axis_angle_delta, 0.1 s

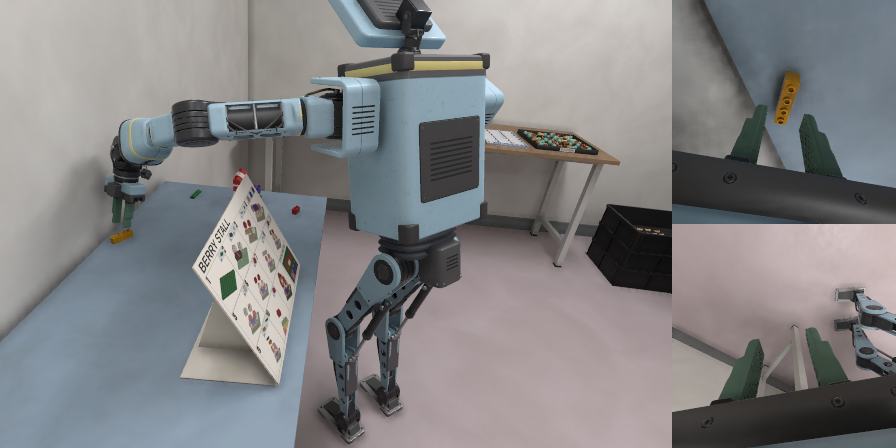R 426 -314 183, 1 0 -100, -99 -11 -1, 44. L 407 700 57, -11 25 -96, -92 -40 0, 34. Base. Camera -782 910 681, 67 -57 -47, -61 -79 9

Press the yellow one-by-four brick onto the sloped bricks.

right position: 0.0 0.0 0.0
left position: -0.1 0.4 -0.7; rotation: 0.44 0.19 -0.88 1.0
base: 0.0 0.0 0.0
